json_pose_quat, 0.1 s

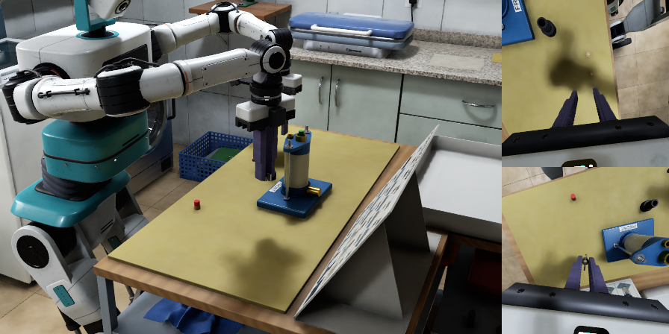R 533 -98 148, 0 0 -100, 48 88 0, 16. L 423 330 80, 0 0 -100, -99 17 0, 39. Base. Camera 912 -1218 713, -31 85 -42, 94 35 1
{"right": {"position": [0.533, -0.098, 0.148], "rotation": [0.001, -0.249, -0.969, 0.000], "gripper": 0.016}, "left": {"position": [0.423, 0.330, 0.080], "rotation": [0.000, 0.646, -0.764, 0.001], "gripper": 0.039}, "base": [0.000, 0.000, 0.000]}

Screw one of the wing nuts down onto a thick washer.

{"right": {"position": [0.542, -0.068, 0.184], "rotation": [0.000, -0.076, -0.997, 0.000], "gripper": 0.000}, "left": {"rotation": [0.001, 0.646, -0.764, 0.001]}}
